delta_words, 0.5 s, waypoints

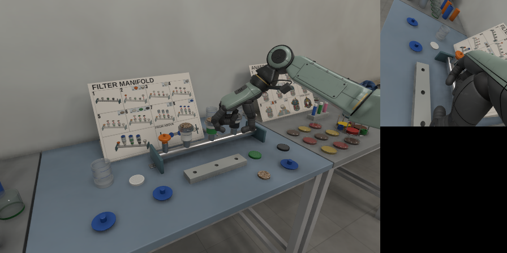R 139 332 643, -1 100 0, -100 -1 2, 30, tips 22 22 130, 22 91 131, 8 52 89, -13 48 79. Camera 473, 0 43 90, 100 0 0

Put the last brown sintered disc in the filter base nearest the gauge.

R right 104 down 56 near 50 ccw 5 tipright 1 open 1t500500501i500501501m500500500r500500499
